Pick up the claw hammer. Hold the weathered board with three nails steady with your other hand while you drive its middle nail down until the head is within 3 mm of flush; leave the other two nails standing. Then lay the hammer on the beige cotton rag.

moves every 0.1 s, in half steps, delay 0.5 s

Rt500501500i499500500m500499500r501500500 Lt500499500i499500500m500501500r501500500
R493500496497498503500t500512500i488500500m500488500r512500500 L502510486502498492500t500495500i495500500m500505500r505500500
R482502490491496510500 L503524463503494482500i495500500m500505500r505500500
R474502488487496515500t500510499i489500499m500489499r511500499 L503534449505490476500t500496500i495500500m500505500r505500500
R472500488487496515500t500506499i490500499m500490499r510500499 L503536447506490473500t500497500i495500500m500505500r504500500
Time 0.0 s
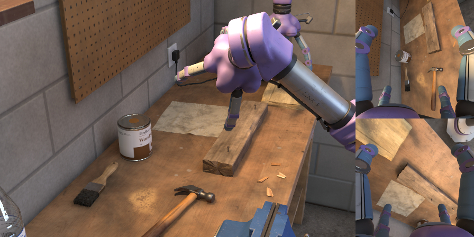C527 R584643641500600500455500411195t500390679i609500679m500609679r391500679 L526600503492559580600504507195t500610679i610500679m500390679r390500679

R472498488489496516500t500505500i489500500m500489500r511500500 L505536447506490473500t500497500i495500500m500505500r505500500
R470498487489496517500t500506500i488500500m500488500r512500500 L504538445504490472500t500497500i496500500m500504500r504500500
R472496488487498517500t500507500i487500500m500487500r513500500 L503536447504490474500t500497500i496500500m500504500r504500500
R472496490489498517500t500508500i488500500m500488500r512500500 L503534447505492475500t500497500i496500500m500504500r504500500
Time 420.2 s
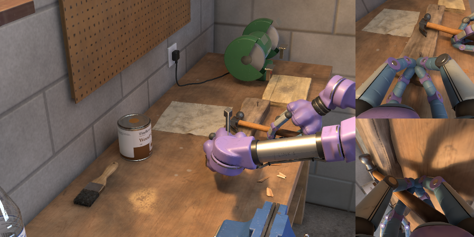C527 R574691589433572518515537408002t500489677i509499677m500510677r490500676 L532680558506546589573437528009t500518677i511503678m502490673r492504674

R544714484477500464500
R549760477463502441500r519497488
R542744477460502432500
R515582492487500475500
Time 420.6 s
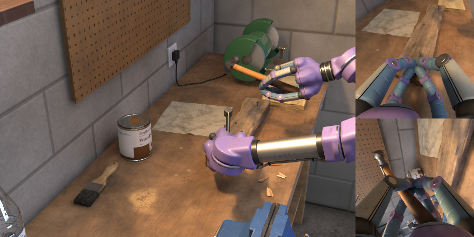C527 R564640593411534530496560420002t500488678i509499677m500510678r489501677 L532680558506546589573437528009t500518677i511503678m502490673r492504674

R482382511521498535500
R460270522538498563500i482501488r519499488
R447234524538500563500 Lr494492503
R456286520528502546500
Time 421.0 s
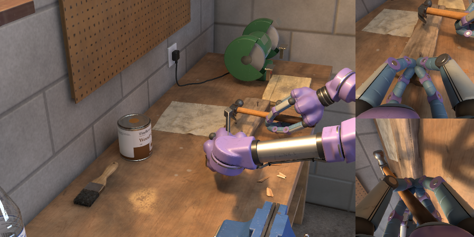C527 R573683589428566521511542410002t500489677i509499677m500510678r489502677 L532680558506546589573437528009t500518677i511503678m502490673r493504674

R494472505505502510500
R534660489485500475500r519497488
R550750479470500447500
R547758476460500432500 L508520500
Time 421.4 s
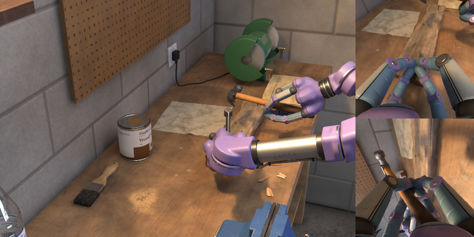C527 R568658592416546528502554416002t500489678i509499676m500511678r489502677 L532680558506546589573437528009t500518677i511503678m502490673r493504674

R527660485472500452500
R494460505507500512500
R468306518534500556500r519497488 L511518499
R453248524538500563500 L511516499r494491503
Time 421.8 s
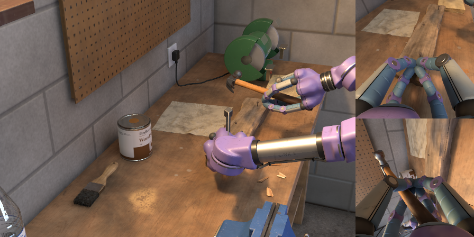C527 R569663592417549527503553415002t500489677i509500676m500511678r489502677 L532680558506546589573438528009t500518677i511503678m502490673r493504674

R447240524534500556500r519497487 L508518500
R478386510516500524500r519497488
R523596492493500488500
R547732483473502457500
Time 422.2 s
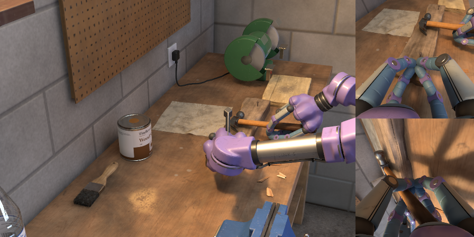C527 R572679590425562523510545411002t500489677i509500676m501511678r489503677 L532680558506546589573437528009t500518678i511503678m503490673r493504674

R548762479460502436500
R540720478462500437500r519498488
R509546497493498488500
R475356513527498543500
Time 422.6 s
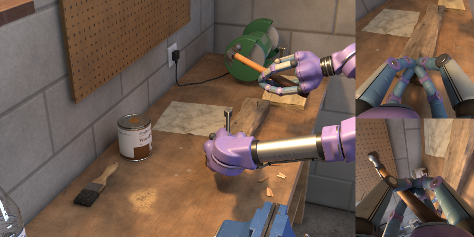C527 R564639593411534530496560420002t500489677i509499676m500510678r489502677 L532680558506546589573437527009t500518678i511503678m503490673r493504674

R458258523540500564500
R446234526536500561500r520496487
R463316518524500538500
R504512499501502502500
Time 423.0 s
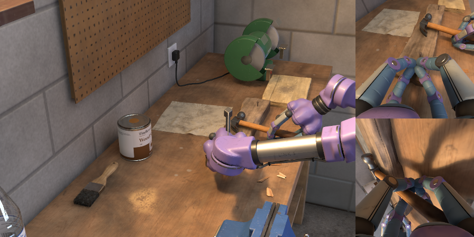C527 R575692589434573518515537408002t500489677i509499676m500510678r489502677 L532680558506546588573437528009t500518678i511503678m503490673r493504674

R540686485480502469500
R550758479466500444500
R546758478458500429500r519497488
R530634482476500460500m499479486
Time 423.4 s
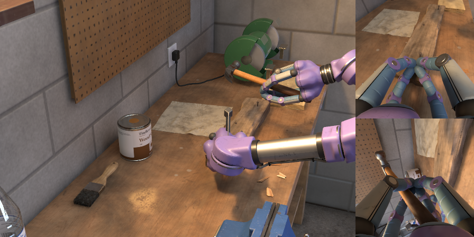C527 R565642593411536530497559420002t500489677i509500676m501511678r489503677 L532680558506546589573437528009t500518678i511503678m503490673r493504674

R511440493511500518500r519498488
R501318498534498556500r519499488
R498348501528500546500
R499432504514500523500r520496487
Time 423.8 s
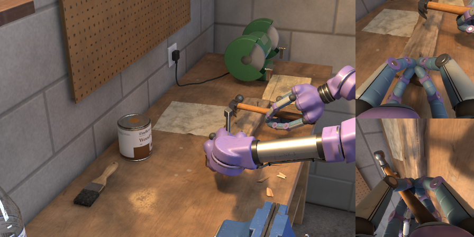C527 R572680590426563522511544411002t500489677i509500676m501511678r489503677 L532680558506546589573437528009t500518678i511503678m503490673r493504674

R497490503 L508520500
hold
hold
R499498502
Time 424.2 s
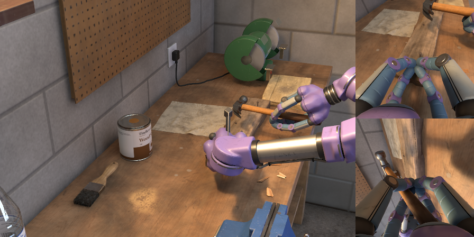C527 R575667588418552526505551414002t500489677i509500676m501511678r489504677 L532680558506546589573437527009t500518678i511503678m503490673r493504674

hold
hold
hold
Li498499498
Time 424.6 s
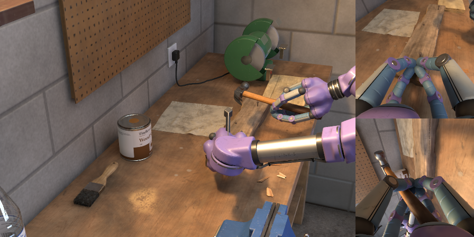C527 R574664589416548527503554416002t500489677i509500676m501511678r489504677 L532680558506546589573437528009t500518678i511503678m503490673r493504674

hold
hold
hold
hold
hold
hold
hold
Rr519496488
hold
hold
hold
hold
hold
hold
Rt500512493
hold
hold
Ri482500489
hold
hold
Li497498499
Ri483501489
Rm499480487 Lr493491503
Rr518497489
hold
hold
hold
Rt500511493
hold
hold
Rt500512493m499479487
Ri482500488m499479486r519496488
hold
hold
hold
hold
hold
hold
Ri483501489
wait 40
Rt500511493
hold
R487466509505500510500
R465410519511500520500t500512493i482500488m498478485
R448368526515500527500
R446356528518502532500r520497487
R470442518509502517500
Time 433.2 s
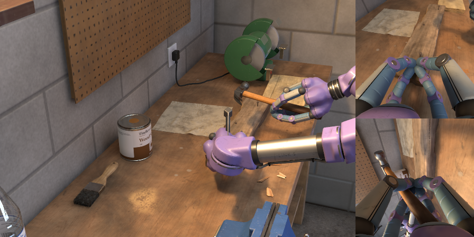C527 R574664589416548527503554416002t500489677i509500677m501511678r489503677 L532680558506546589573437528009t500518678i511503678m503490673r493504673

R513594498493500489500
R544716486478500462500i482501488
R550758479465500442500
R542752477458500431500
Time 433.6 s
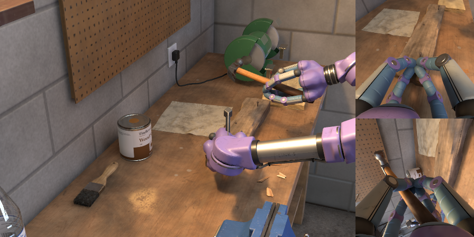C527 R568647592412537530497558419002t500489677i509499676m501511678r489503677 L532680558506546588573437528009t500518678i511503678m503490673r493504673

R515588492485500475500r519497488
R480376511523498536500m499479487
R458260523541498564500
R445228525538500563500m499479486
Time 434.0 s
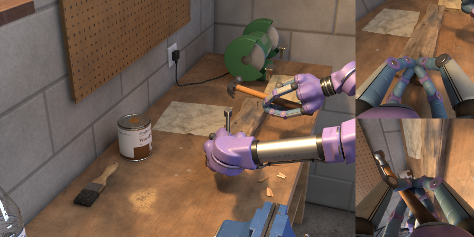C527 R570668592418550527503552414002t500489677i509499676m501510678r489503677 L532680558506546589573437528009t500518678i511503678m503490673r493504673

R457298519525502543500i483501489
R499490502505502506500t500512493m499480487
R537672486483500472500
R552758480466500444500 L511518499
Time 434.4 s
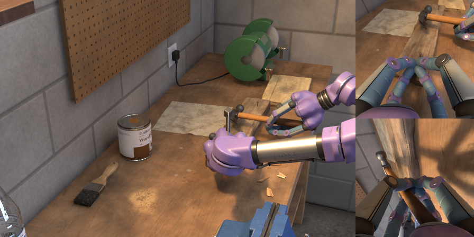C527 R572679590423560523509546411003t500488678i509499676m501511678r488504677 L532680558506546589573437528009t500518678i511503678m503490673r493504673

R549766477456500429500
R522630488478500462500
R485414508515500525500r518498489 L509518498
R461274520538500563500
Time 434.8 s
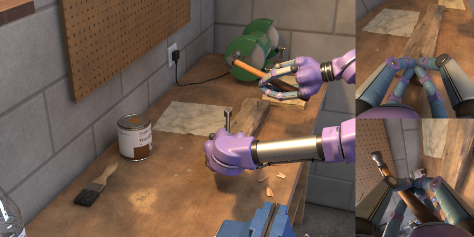C527 R566650593412537530497558419002t500488678i509499676m501510678r489503677 L532680558506546589573437528009t500518678i511503678m503490673r493504673

R447232524540500564500i484501490r518495489
R454270522529500548500t500511494m499481488r518496489 L508518500
R490450505509500513500
R533646489488500478500
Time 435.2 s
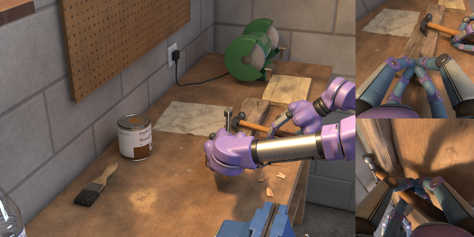C527 R573687590428566521512541410002t500489678i509499676m501510678r489503677 L532680558506546589573437528009t500518677i511503678m503489673r493504673

R550752479469502449500m499482489r517498490 L509518498
R549770477456500431500i485501491r516497490
R530668484471500452500t500510494m499482489
R494458507509500513500i486501491m499483489r515497491
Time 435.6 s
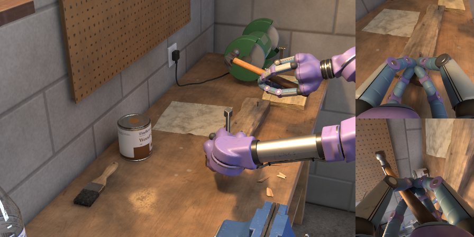C527 R564638594410530531493561421003t500488678i509499677m501511678r488503677 L532680558506546589573437528009t500518677i511503678m503490673r493504673

R465296519535500558500m499484490 L509518498
R451238523540500564500
R448246522532500553500i486501492
R481410509513500520500
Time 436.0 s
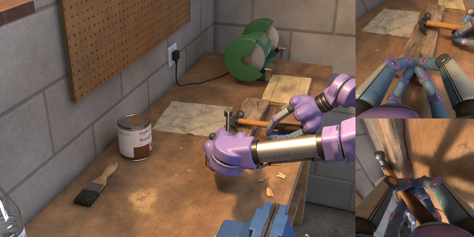C527 R574689590429568520513539409003t500488678i509499677m501511678r488503677 L532680558506546589573437528009t500518677i511503678m503490673r493504673

R525614493492500485500
R549738481472500454500
R551768475460500432500r515497491
R537700482465500442500 L508520500
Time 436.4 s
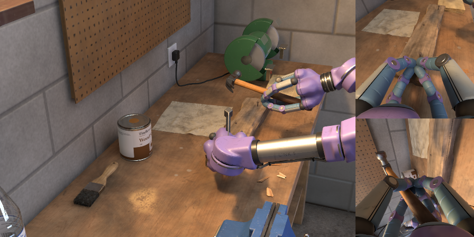C527 R566648593412536530496558419003t500488678i509499677m501511678r488505678 L532680558506546589573437527009t500518677i511503678m503490673r493504673

R500504500500500500500
R468320518532500553500r515498491
R452242521540500564500
R445234523535500556500r515496491 L509518498
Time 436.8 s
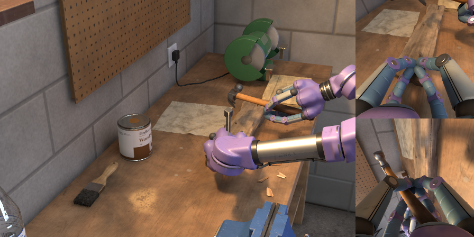C527 R571674591420555525506549413003t500488678i510499677m501511678r488504677 L532680558506546589573437527009t500518677i511503678m503490673r493504673

R473372513517500528500i487500492
R518576495494500492500
R547722483476502460500
R550766477462502437500 Lt500498499
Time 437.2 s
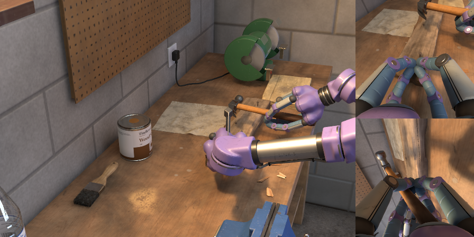C527 R569666592417548527503552415003t500488678i509500677m501511678r488504677 L532680558506546589573437527009t500518677i511503678m503490673r493504673

R545734476459500434500 L508520500
R525560487489498482500 Lr493492504
R505372497524498538500
R498314501534500556500t500511493i486501491r515499491 L509518498
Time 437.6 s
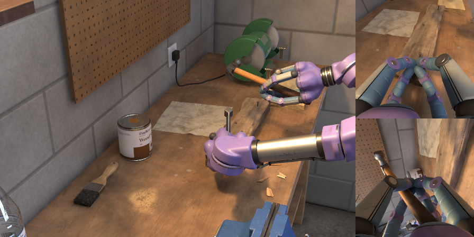C527 R567656593414541529499557418003t500488678i509499677m501511678r488503677 L532680558506546589573438527009t500518677i511503678m503489674r493503673

R494378505522500538500t500511494m499483490r516495491
R499464504
Rm499482489r517496490
Rr516496490
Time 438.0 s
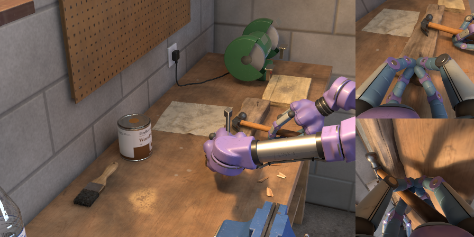C527 R575685589426564521511543410003t500488678i509499677m501510678r488503677 L532680558506546588573437527009t500518677i511503678m503489673r493503673

Ri487501492m499483490r516496491
Rt500510494m499484490r515496491
hold
Ri488501493m499484491r514496492
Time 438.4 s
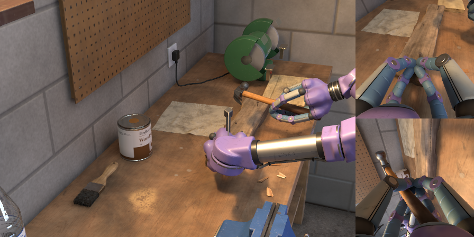C527 R574664589415545528502554416003t500488678i509499677m501511678r488504678 L532680558506546589573437527009t500518677i512503678m503489674r493503673

hold
hold
Rt500509495
Rm499485491
Ri489501493
Rr513496492
Lr493492503
Rr513496493
hold
hold
hold
hold
hold
hold
Rt500508495
hold
hold
Rt500509495i488501493r514496492
Rt500510495i487501493m499483490r515496492
Ri487501492r515496491 Lt500497499
hold
Ri488501493m499484490r514496492
Rt500509495i489501494m499485491r513496493 Lt500498499
Rt500508495i490501494m499486491r512496493
Rt500507496i491501495m499487492r511496494
hold
hold
hold
hold
hold
hold
hold
hold
hold
hold
hold
hold
hold
hold
hold
hold
hold
hold
hold
hold
Rm498486492
hold
hold
hold
hold
hold
hold
hold
hold
hold
hold
hold
hold
hold
hold
hold
Lt500499499
hold
hold
Lt500498499
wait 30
Lt500497499
Rt500506497
hold
Lt500498499
hold
hold
Ri492501495r510496494
hold
Rm498487492
Ri491501495m498486492r511496494
hold
Rt500507496m498485491
hold
hold
Ri490501494r512496493
hold
hold
Rt500508496
Ri489501494r513496493
Rm498484491
Ri490501494m498485491r512496493
Rt500507496
Ri491501495m498486492r511496494
Rt500506496i492501495m498487492
Rt500506497
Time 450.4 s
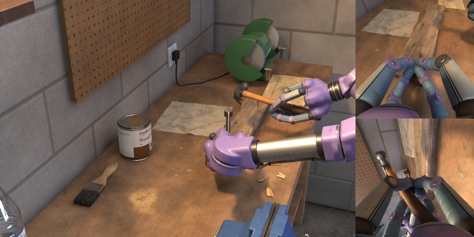C527 R574664589415545528501554416004t500488678i510499677m501511679r487504678 L532680558506546589573437527009t500518678i512503678m503489674r494503673

hold
Rt500508496i490501494m498485491r512496493
hold
hold
Rt500507496i490501495r512496494
Ri491501495m498486492r511496494
hold
Rm498487492
Rt500506497i492501495r511496494
hold
Rr510496495
Ri492501496m498487493
hold
hold
Rm498488493
Rt500505497i493501496r509496495
Lt500499499
Ri494501497m498489494r508496496
Rm499488493r509496495
Ri493501496 Lt500498499
hold
Rm498488493
Rt500506497r510496495
Ri492501496m498487493
hold
hold
Rt500505497i493501496m499488493r509496495
Ri494501496m499489493
Rt500505498i494501497r508496496
hold
Rt500506497i492501496m498487493r510496495
Ri493501496m498488493r509495495
Rt500505498i494501497m498489494r508495496
Rt500504498i495501497m499490494r507495496
Ri496501498m499491495r507495497
Rt500503498i497501498m499492496r506495497
Rm499493497r505495498
Ri497501499
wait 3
Rm499494497r504496498
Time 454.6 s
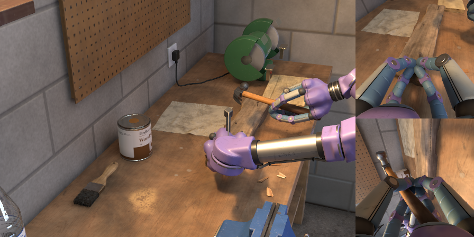C527 R574664589415545528501554416005t500487679i511499678m501512679r486505679 L532680558506546589573437527009t500518677i512503678m503489674r494503673

Rt500503499i498501499
Rm499495497r503496499
Rt500502499i499500499
Rm499496498r503495499
hold
Ri499501500m500497499
hold
Lt500497499
Ri499500499r503495498
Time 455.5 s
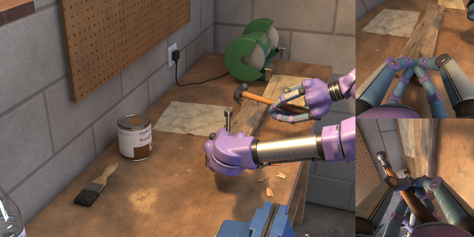C527 R574664589415545528501554416006t500487680i511499678m500512680r485505680 L532680558506546589573437527009t500518677i512503678m503489674r494503673

hold
Lt500498499
hold
hold
Rm499496498r504495499
Rr504495498
hold
hold
hold
hold
Ri498500499
Rr505495498
hold
hold
hold
Rr504495498
hold
Ri499501500m500497498
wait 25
Lt500499499
hold
hold
Lt500498499
hold
hold
hold
hold
hold
hold
R476438512508500515500
R454378522515500525500
R446350528518500530500
R455382524515502525500i498500499m499496498
R493518508502502501500
R533670489485500475500t500504498r505494498
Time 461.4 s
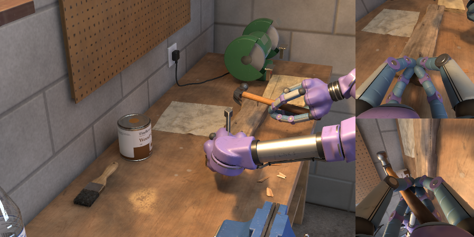C527 R574664589415545528501554416006t500487680i512500679m500513680r485505680 L532680558506546589573437527009t500518678i512503678m503489674r494503673

R552752480469500449500i498501499m500496498r506496497
R549760477460500432500
R530678482470500447500
R498482501503500505500 L508518500
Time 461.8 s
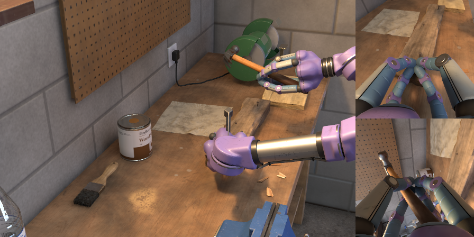C527 R563637594409528532491562422007t500486680i511499679m500512680r484506680 L532680558506546589573437527009t500518678i512503678m503489673r494504673

R470316516532498555500
R455248524540498564500
R447238524535500556500
R474372511517502528500
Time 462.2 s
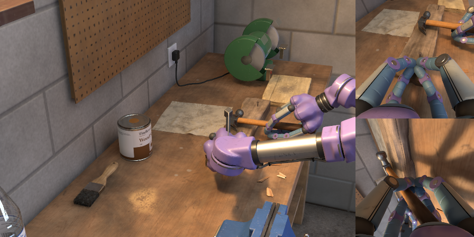C527 R573688590428566521512541410006t500487680i511500679m500512679r485504680 L532680558506546589573437527009t500518678i512503678m503490673r494504673

R518578495494502492500
R546722485476502460500 L509518498
R548762479462500439500m500496498
R542734477459500434500
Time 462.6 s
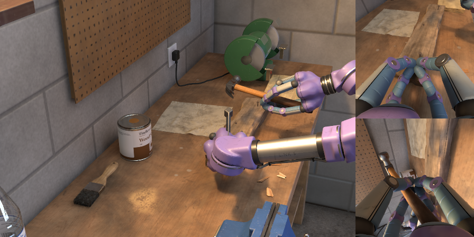C527 R566651593412537529497558419006t500486680i511500679m500512679r484507680 L532680558506546589573438527009t500518678i512503678m503489673r494504673

R512564495489500480500i497500498 L508518500
R478366512525498541500
R458262521539498566500t500504498m500496498r505498498
R447234524536500561500r507493497
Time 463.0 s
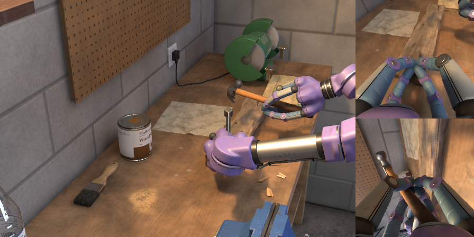C527 R570670592418550527504552414005t500487679i511500679m500512679r485504680 L532680558506546589573438527009t500518678i512503678m503489674r494503673

R459302517525502541500 Lt500497499
R499492502503502505500
R537674488483500472500
R549756481468500447500 L509518498t500498499
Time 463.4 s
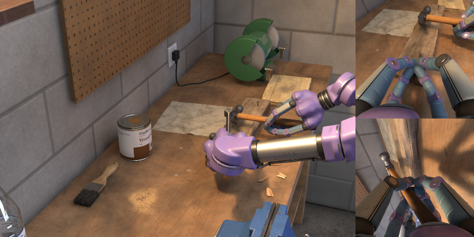C527 R572678591422557524507547412006t500486680i511499678m500512679r484507680 L532680558506546589573437527009t500518678i512503678m503489674r494503673

R547760476458500431500r506495497
R525642487
R492438506511500518500t500503498i498501499 L508518500
R465292519536500561500r505497497
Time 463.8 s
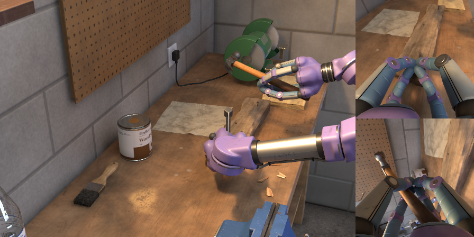C527 R566649593412536530496559419005t500487679i511499678m500511679r485504680 L532680558506546589573437527009t500518678i512503678m503489674r494503673

R450244523540500564500t500504498i497501499r506495497
R448248522533500551500t500506497i495501498m500494497r509493496
R483408508511500520500t500507497i494501497m500492496r510493495
R528614491490500485500m500493496
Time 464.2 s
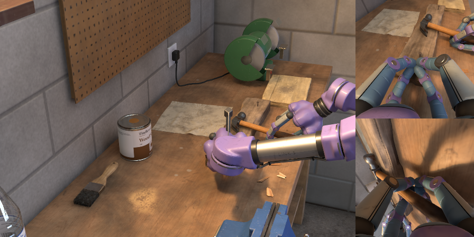C527 R574688590428566521512541410005t500487679i511499678m500511679r485503680 L532680558506546589573437528009t500518678i512503678m503489674r494503673

R549738483474502455500t500505498i496501498m500494497r508496496 L509518498
R546762478461500434500t500504498i497501498m500495497r506497497 Lr493493504
R540708478463500441500t500503498i498501499m500496498r505494498
R522534488495500490500 L508520500
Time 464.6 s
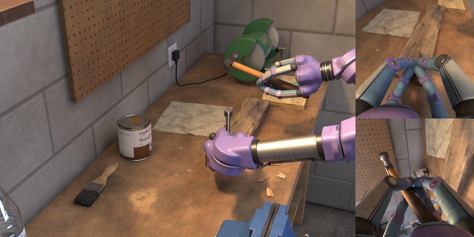C527 R564642594410531531494561421006t500486680i511499678m500511679r484507680 L532680558506546589573437527009t500518678i512503678m503489674r494503673

R504358495525500543500i498501499m500497498r505497498
R498318501532500553500r504498498 L509518498
R496390505521500533500t500504498
Rm500496498r506494497
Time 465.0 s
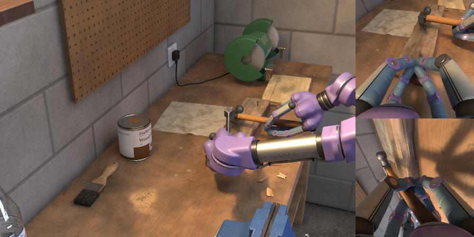C527 R573686590427565521511542410005t500487680i511499678m500511679r485504680 L532680558506546589573437527009t500518678i512503678m503489673r494504673

Rt500505498i497501499m500495498r507494497
L508518500
Rr508494496
Rt500504498i498501499r507493497
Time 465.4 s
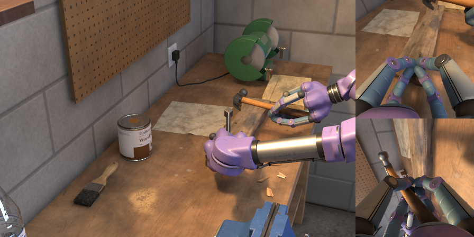C527 R574665589416546528501554416006t500486680i511499678m500512679r484506680 L532680558506546589573438527009t500518678i512503678m503489674r494503673

Rm500496498
Ri499501499r506493497
Rm500497498
Rt500503498
Rm500497499r505493498
